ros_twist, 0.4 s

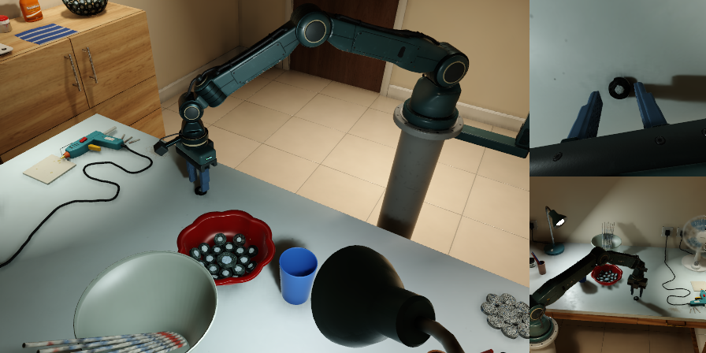R 426 -446 788, 0 0 -100, -28 -96 0, 42. Camera 1045 124 1472, -67 -40 -63, -52 85 1

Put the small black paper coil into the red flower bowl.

twist: {linear: {x: 0.000, y: 0.000, z: -0.041}, angular: {x: 0.00, y: 0.00, z: 0.00}}
gripper: {position: 0.042}
